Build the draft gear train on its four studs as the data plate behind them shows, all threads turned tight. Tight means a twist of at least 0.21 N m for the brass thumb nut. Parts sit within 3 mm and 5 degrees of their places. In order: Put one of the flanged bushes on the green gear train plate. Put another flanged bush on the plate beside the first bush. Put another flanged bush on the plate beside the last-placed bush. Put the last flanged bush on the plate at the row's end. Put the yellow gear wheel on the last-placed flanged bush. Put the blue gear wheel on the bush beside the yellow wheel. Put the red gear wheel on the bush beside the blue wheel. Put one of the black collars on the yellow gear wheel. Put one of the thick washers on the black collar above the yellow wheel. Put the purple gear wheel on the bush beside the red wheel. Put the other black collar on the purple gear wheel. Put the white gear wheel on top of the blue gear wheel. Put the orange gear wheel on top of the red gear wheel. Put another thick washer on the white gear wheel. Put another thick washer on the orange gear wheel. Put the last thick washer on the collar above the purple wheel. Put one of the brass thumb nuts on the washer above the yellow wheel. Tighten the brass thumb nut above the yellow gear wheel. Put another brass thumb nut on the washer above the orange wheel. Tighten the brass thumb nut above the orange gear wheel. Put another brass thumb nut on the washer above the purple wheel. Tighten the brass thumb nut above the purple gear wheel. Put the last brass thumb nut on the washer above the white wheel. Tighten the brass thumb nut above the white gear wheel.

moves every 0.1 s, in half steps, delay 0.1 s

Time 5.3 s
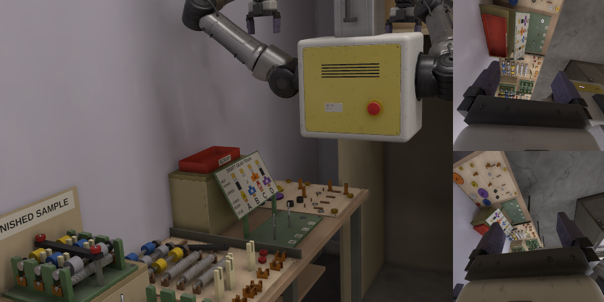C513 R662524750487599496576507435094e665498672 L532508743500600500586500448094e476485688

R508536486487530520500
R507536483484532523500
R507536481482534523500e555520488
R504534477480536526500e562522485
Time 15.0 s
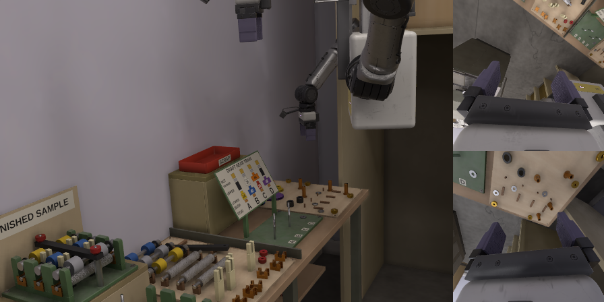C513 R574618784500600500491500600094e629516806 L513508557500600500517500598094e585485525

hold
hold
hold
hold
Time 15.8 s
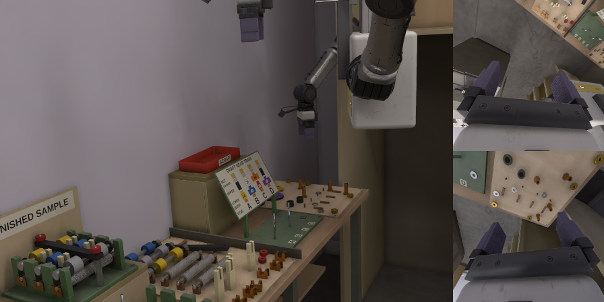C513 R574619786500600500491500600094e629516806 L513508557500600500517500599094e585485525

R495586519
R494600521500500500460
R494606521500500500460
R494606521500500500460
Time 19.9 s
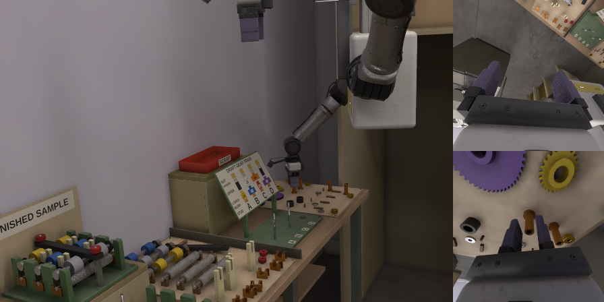C513 R561679810500600499491501600028e618575803 L513508557500600500517500599094e585485525

hold
R500498500502500500472
hold
R500500500500500500500
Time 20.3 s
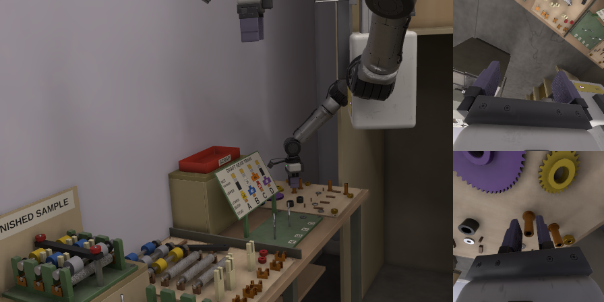C513 R561679810500600500491500600028e618575803 L513508557500600500517500599094e585485525

hold
hold
hold
hold
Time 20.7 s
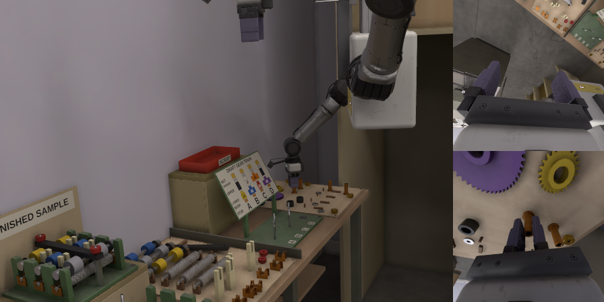C513 R561679810500600500491500600015e618575803 L513508557500600500517500599094e585485525

hold
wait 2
R498482488
R495462472
R490452443
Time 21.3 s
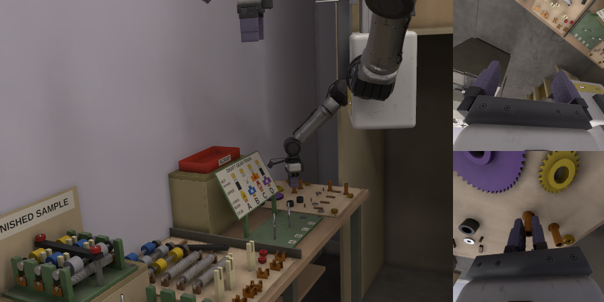C513 R561677809500600500491500600015e619572804 L513508557500600500517500599094e585485525

R483456414
R480462394
R479466390
R479470390
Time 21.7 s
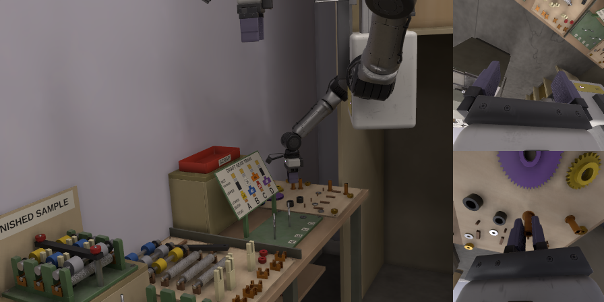C513 R558668791500600500491500600015e619570805 L513508557500600500517500599094e585485525

R478474388
R478476386
R478476388e475544482
R480476388e470548479
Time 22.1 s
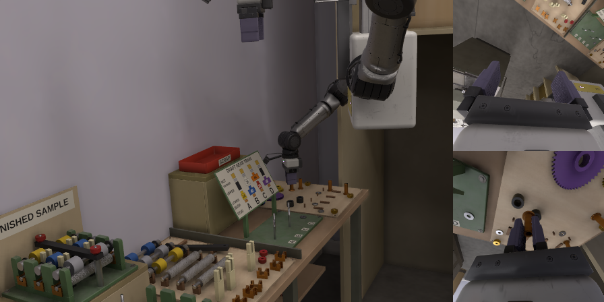C513 R554663768500600500491500600015e616578802 L513508557500600500517500599094e585485525

R478476388
R478478388
R478478388
R479482392
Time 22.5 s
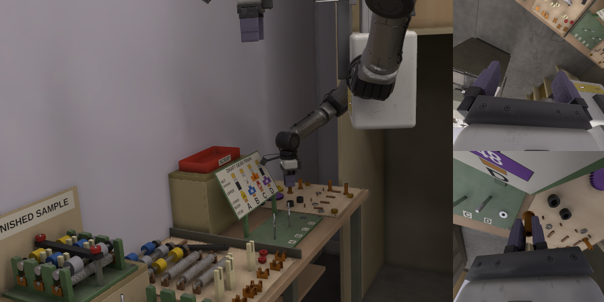C513 R550658745500600500491500600015e608591795 L513508557500600500517500599094e585485525

R483486400
R487498425
R491506451
R497512480
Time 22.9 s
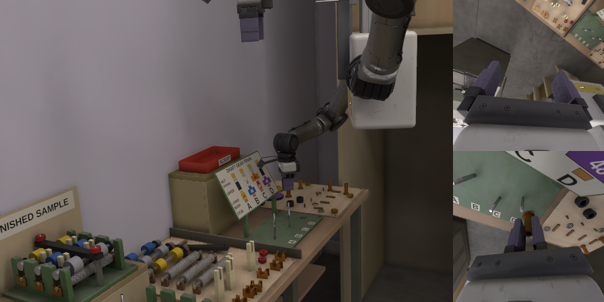C513 R546656727500600500491500600015e601601786 L513508557500600500517500599094e585485525

R499510494
hold
hold
hold
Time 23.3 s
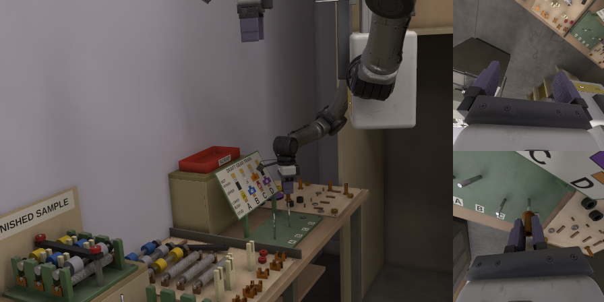C513 R546658725500600500491500600015e600602785 L513508557500600500517500599094e585485525

R500508502
R500516502
R502526500
R500532498
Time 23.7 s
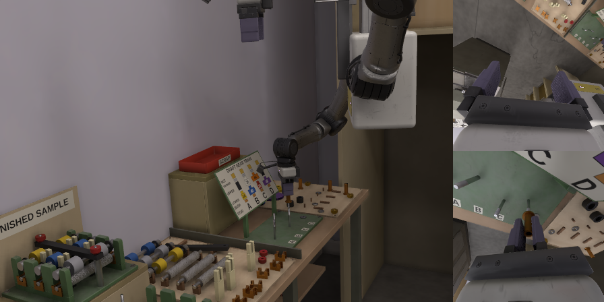C513 R546661726500600500491500600015e601603785 L513508557500600500517500599094e585485525

R500544500
R500554500
R502558500
R502556500
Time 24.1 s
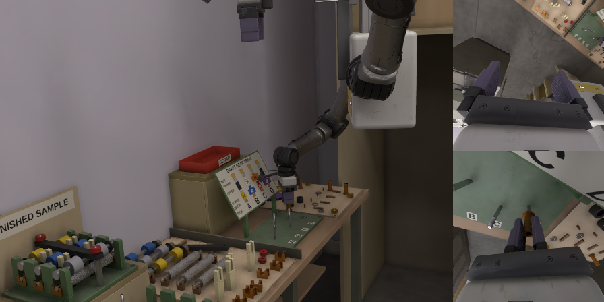C513 R546671726501600500491500600015e602606782 L513508557500600500517500599094e585485525

R500546500
R500532500500500500513
R500516500
hold
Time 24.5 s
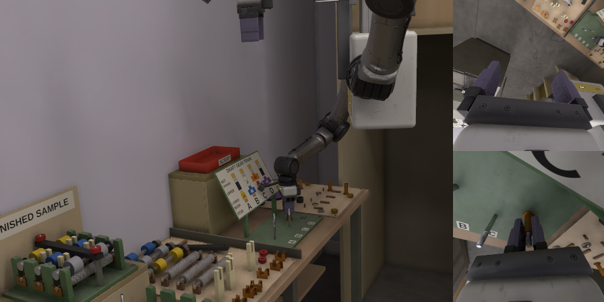C513 R546678726500600500491500600015e602608780 L513508557500600500517500599094e585485525

hold
hold
hold
hold
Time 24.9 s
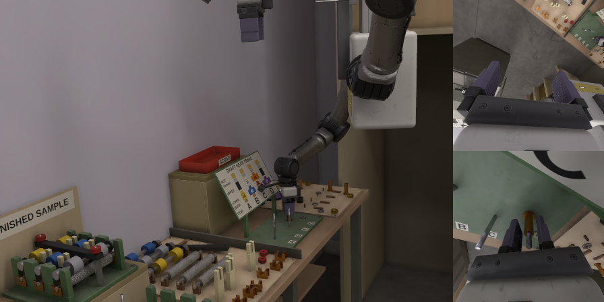C513 R546678726500600500491500600028e602608780 L513508557500600500517500599094e585485525

hold
R500478500
R500454500e495482519
R501432504
R502426514
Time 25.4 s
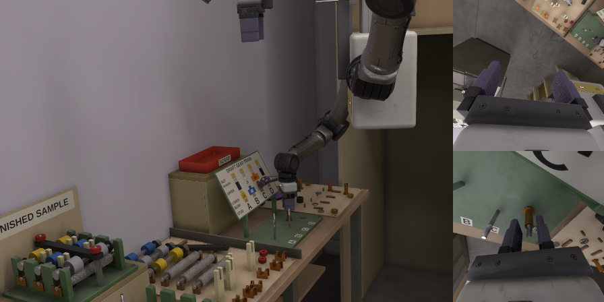C513 R546670726500600500491500600028e602605783 L513508557500600500517500599094e585485525

R511438539
R516460570
R522482594
R526496603
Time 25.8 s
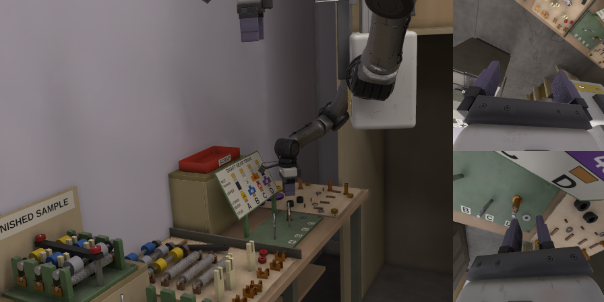C513 R549661738500600500491500600028e607595792 L513508557500600500517500599094e585485525

R529504607
R527506607
R527508607
R527508607
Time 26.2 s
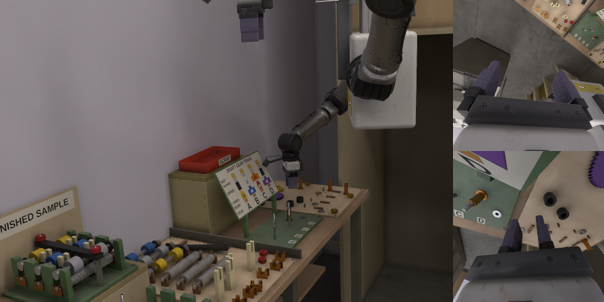C513 R554662760500600500491500600028e615580801 L513508557500600500517500599094e585485525

R526506605
R527506607
R527506607
R529506607
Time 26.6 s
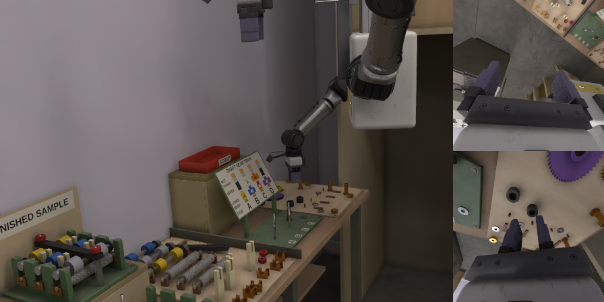C513 R560663782500600500491500600028e620568806 L513508557500600500517500599094e585485525

R527506607
R526506605
R526506605
R528506605
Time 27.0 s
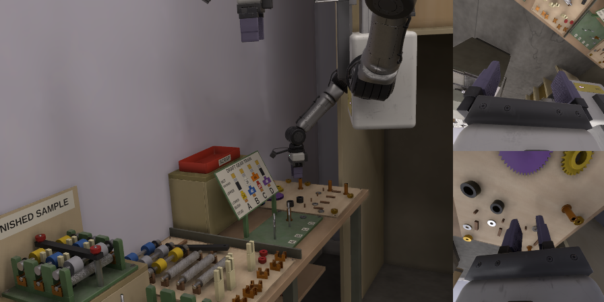C513 R565665804500600500491500600028e623560807 L513508557500600500517500599094e585485525

R525510599
R522514592
R515520564
R510522537
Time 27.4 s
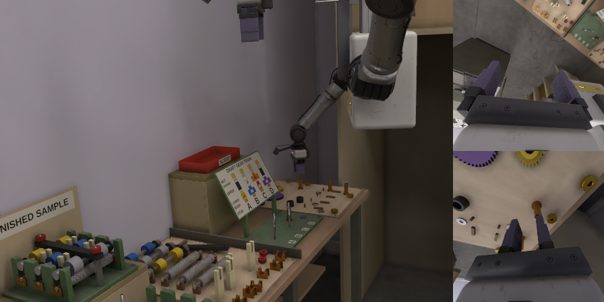C513 R570667822500600500491500600028e623561807 L513508557500600500517500599094e585485525

R504520513
R503512504
R500506500
hold
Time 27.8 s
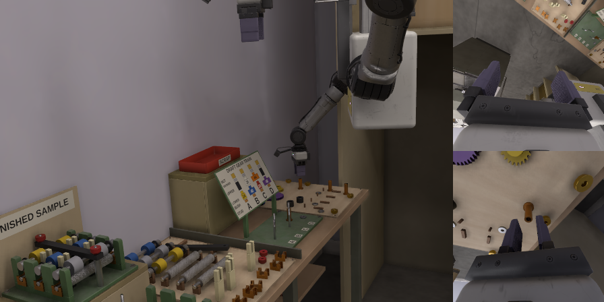C513 R570670824500600500491500600028e622563807 L513508557500600500517500599094e585485525

hold
hold
R500514500
R500528500
R500538498
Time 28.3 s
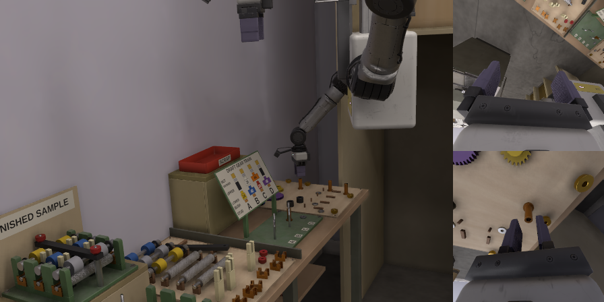C513 R570672824500600500491500600028e622566806 L513508557500600500517500599094e585485525

R498536498
R498528500
R500518500
R500508500
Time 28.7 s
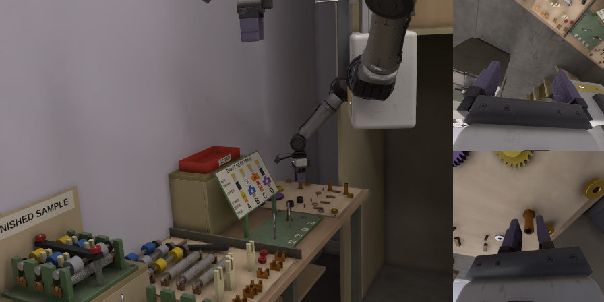C513 R570679824500600500491500600028e621572804 L513508557500600500517500599094e585485525

hold
hold
R500500500500500500472
hold
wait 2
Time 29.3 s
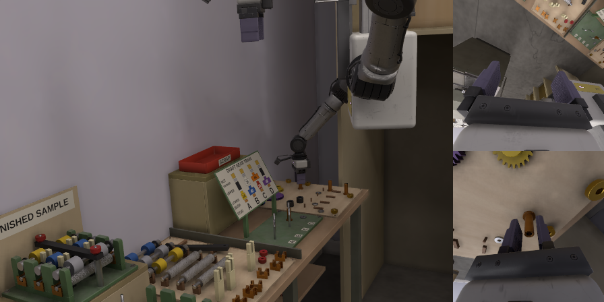C513 R570679824500600500491500600028e621572804 L513508557500600500517500599094e585485525

hold
hold
hold
hold
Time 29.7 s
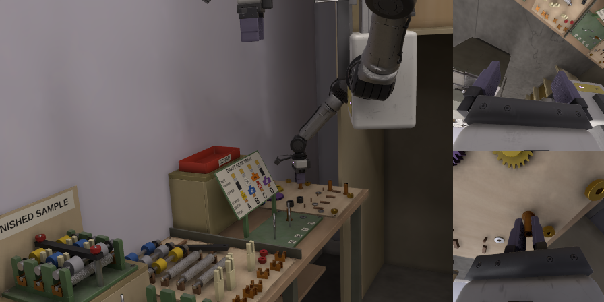C513 R570679824500600500491500600014e621572804 L513508557500600500517500599094e585485525

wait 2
R498482490
R494464475
R486456446
R482460418
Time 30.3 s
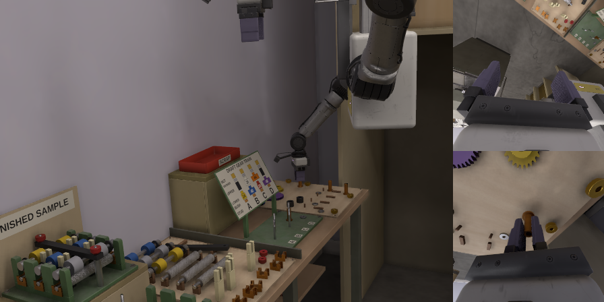C513 R569674818500600500491500600014e622567806 L513508557500600500517500599094e585485525

R478468398
R475474393
R475478393
R475482393
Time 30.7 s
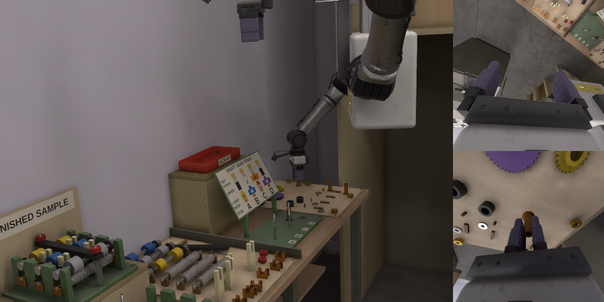C513 R564668797500600500491500600014e622565806 L513508557500600500517500599094e585485525

R475482393e485522495
R473482391
R473482391
R477484390
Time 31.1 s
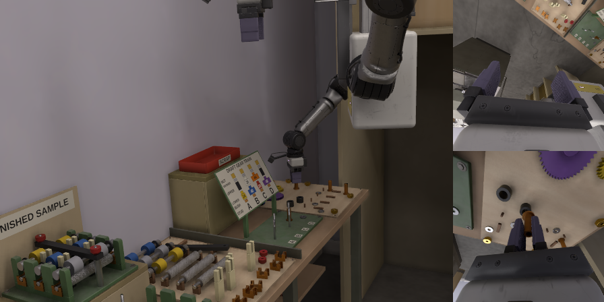C513 R559664775500600500491500600014e619571805 L513508557500600500517500599094e585485525

R477484392
R475482393
R475482391
R475482391
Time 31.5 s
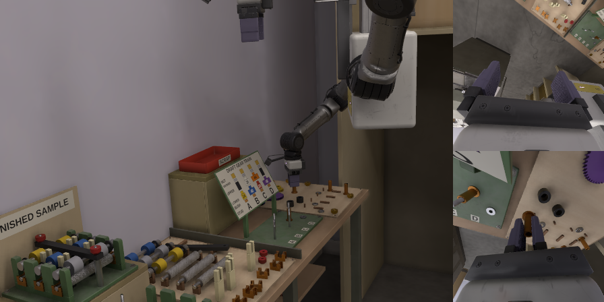C513 R554661753500600500491500600014e613583799 L513508557500600500517500599094e585485525

R475484391
R475482391
R475484391
R475484393
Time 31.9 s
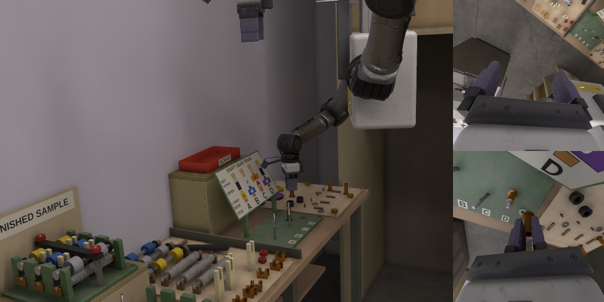C513 R549657730500600500491500600014e604598789 L513508557500600500517500599094e585485525

R476490395
R477494404e446552436
R484504430e461536450
R490510457e478522469
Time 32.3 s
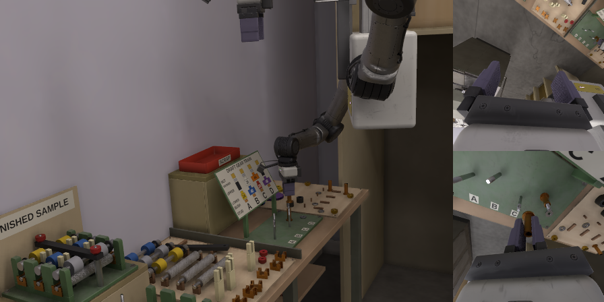C513 R545656711500600500491500600014e594609776 L513508557500600500517500599094e585485525

R499512482
R499510494
hold
hold
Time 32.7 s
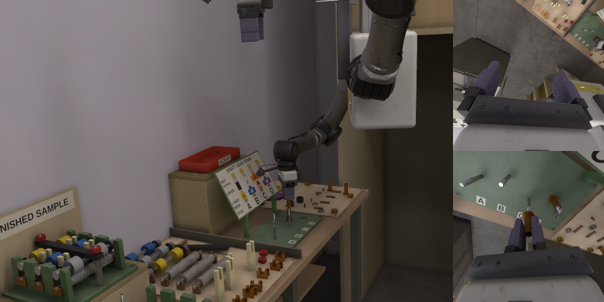C513 R545658708500600500491500600014e593611774 L513508557500600500517500599094e585485525

hold
R500506502
R500516502
R502526502
R502532500
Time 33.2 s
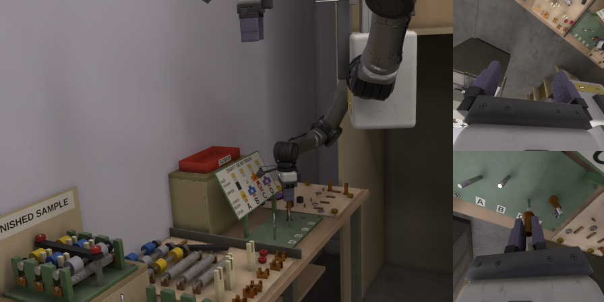C513 R545660709500600500491500600014e594611774 L513508557500600500517500599094e585485525

R500544500
R500554500
R502558500
R500556500
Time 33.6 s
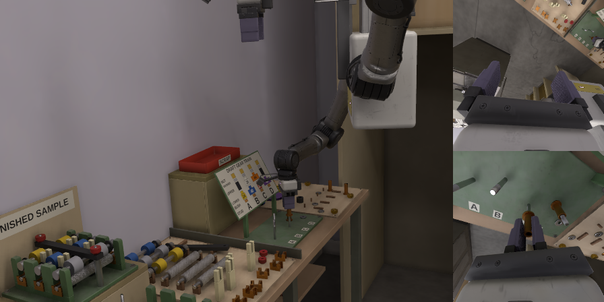C513 R545670709501600500491500600014e595613772 L513508557500600500517500599094e585485525

R500544500
R500532500500500502514
R500516500
hold
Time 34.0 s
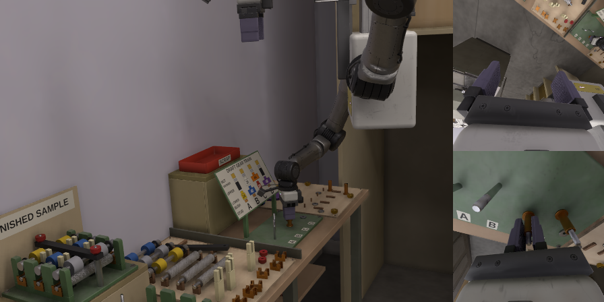C513 R545678709500600500491500600014e596615770 L513508557500600500517500599094e585485525

hold
hold
hold
hold
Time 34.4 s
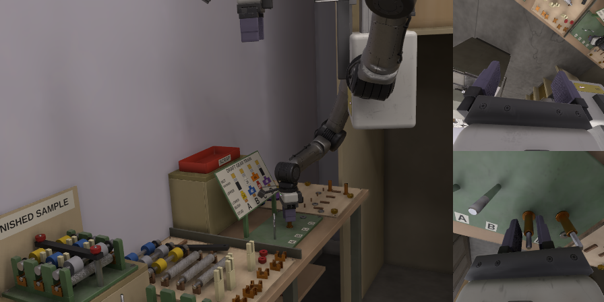C513 R545679709500600500491500600028e596615770 L513508557500600500517500599094e585485525

hold
R500476500
R500452500
R501438504
R506442511
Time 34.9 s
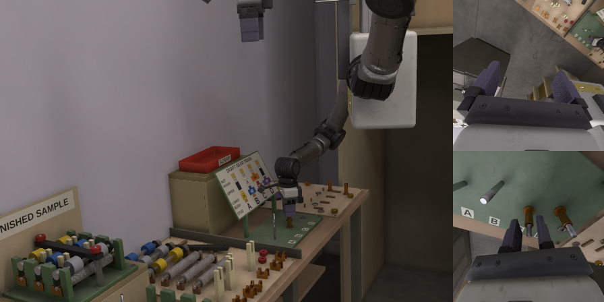C513 R545671709500600500491500600028e596613772 L513508557500600500517500599094e585485525

R520458533
R535478561
R550492587e551442572
R556498598
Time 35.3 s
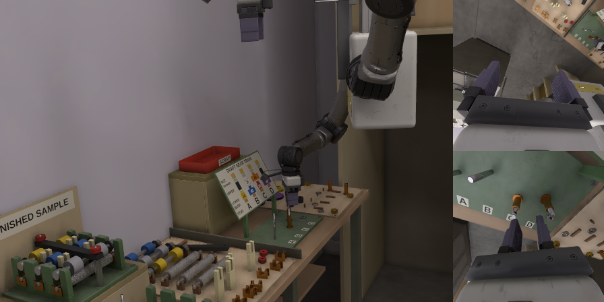C513 R551665720500600500491500600028e602606782 L513508557500600500517500599094e585485525

R558502602
R558502602
R558502602
R556502602
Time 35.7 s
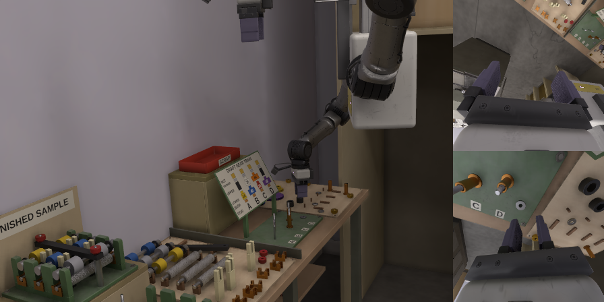C513 R563665741500600500491500600028e615589796 L513508557500600500517500598094e585485525

R556502600
R558502600
R558502602
R558502602
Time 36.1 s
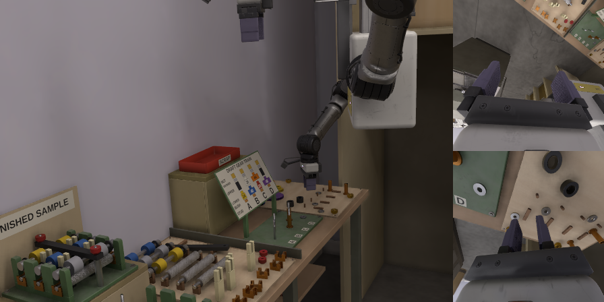C513 R575665761500600500491500600028e623570805 L513508557500600500517500599094e585485525

R558502602
R558500600
R558500600
R556502600
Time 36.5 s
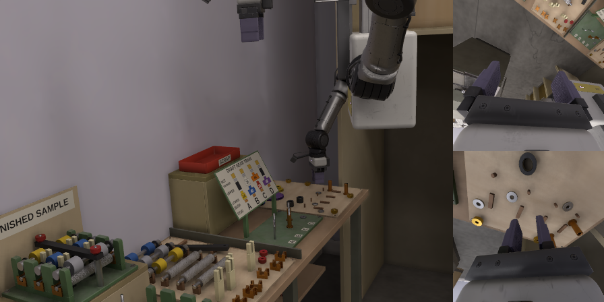C513 R586665782500600500491500600028e626553808 L513508557500600500517500599094e585485525

R558502602
R556502600
R550504589
R541508572
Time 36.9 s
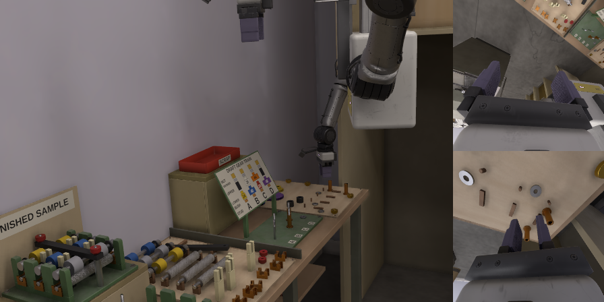C513 R598666802500600500491500600028e627544809 L513508557500600500517500599094e585485525

R529516548
R517522529
R508520513
R503514504500500498500
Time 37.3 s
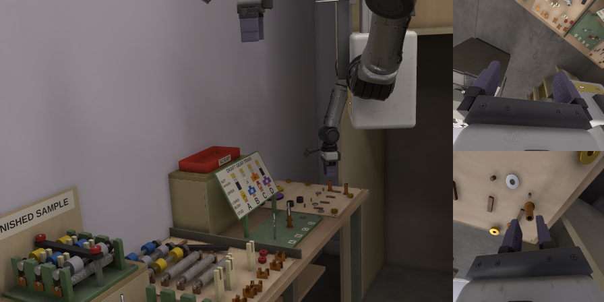C513 R602670810499600500491500600028e627546809 L513508557500600500517500599094e585485525

hold
hold
hold
R500514500
R500528500
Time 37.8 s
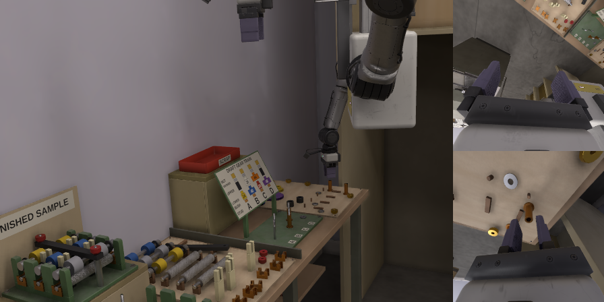C513 R602670810500600500491500600028e627547809 L513508557500600500517500599094e585485525

R500538498
R500534500
R498528500
R500518500
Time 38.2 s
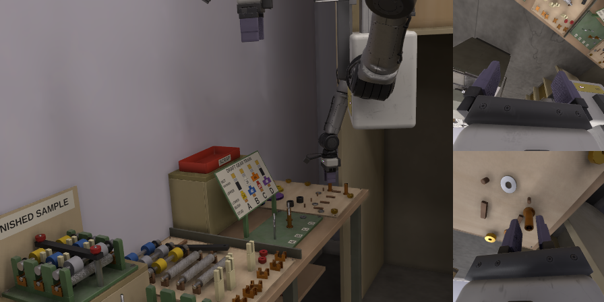C513 R602677810500600500491500600028e628555808 L513508557500600500517500599094e585485525

R500508500
hold
hold
R500500500500500500472
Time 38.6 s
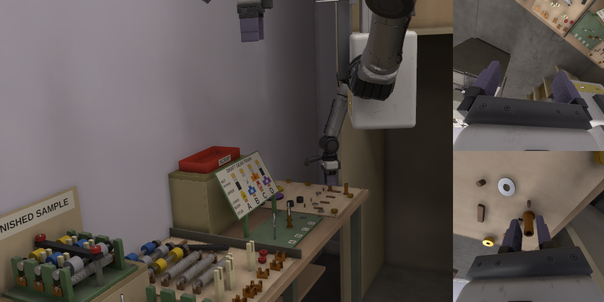C513 R602679810500600500491500600028e628556808 L513508557500600500517500599094e585485525

hold
hold
hold
hold
hold
